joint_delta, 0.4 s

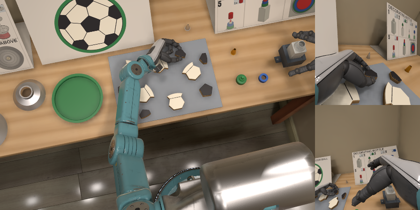R joints -3 41 29 137 65 -64 55, 437 -297 271, 36 72 -59, 92 -36 13, 96, tips 15 -12 123, 21 106 124, 4 106 125. L joints 46 5 -28 46 81 -42 -6, 609 2 20, -14 -81 -57, -99 17 0, 13, tips 15 -27 124, 16 -67 125, 7 -44 73. Torso joints 311. Base. Camera 106 194 1352, 24 -5 -97, -22 -98 0

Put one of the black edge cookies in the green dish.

R500500500500500500500500 L488525485578462495584487t500495499i500505500m500500496 B500500500
